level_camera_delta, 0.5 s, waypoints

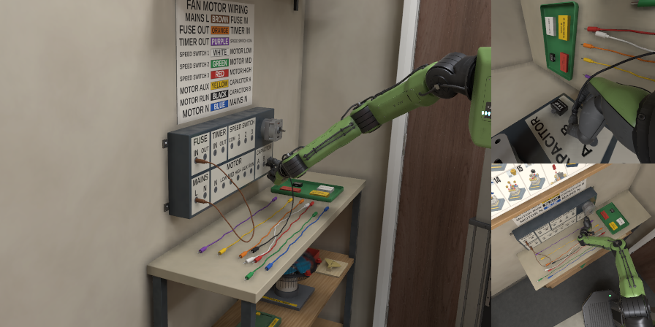R 99 488 1838, -58 -18 80, 25 89 38, 1, tips 16 34 106, 19 56 109, 7 45 64, -10 43 56. Base. Camera 647, 1 25 97, 100 -2 0

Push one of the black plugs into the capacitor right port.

R493500504499500501499t503519488i505480485m500500499r500500500
